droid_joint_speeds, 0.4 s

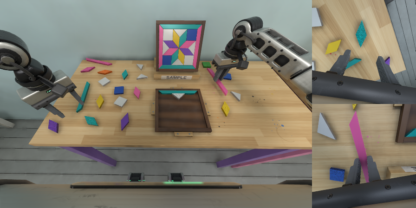R joints 64 43 -58 78 -111 99 17, 522 -297 914, 0 -1 -100, -19 98 -1, 16. L joints 103 78 -108 128 -91 84 -81, 330 300 952, 0 0 -100, -75 66 0, 60. Torso joints 423. Base. Head 0 55. Camera 112 0 1285, 57 0 -82, 0 -100 0

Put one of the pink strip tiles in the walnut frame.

[-0.11, 0.12, 0.02, 0.39, 0.05, 0.04, 0.26, 1.00, 0.00, 0.00, 0.00, 0.00, 0.00, 0.00, 0.00, 0.45, 0.000, 0.000, 0.000, 0.000, 0.00, 0.00]
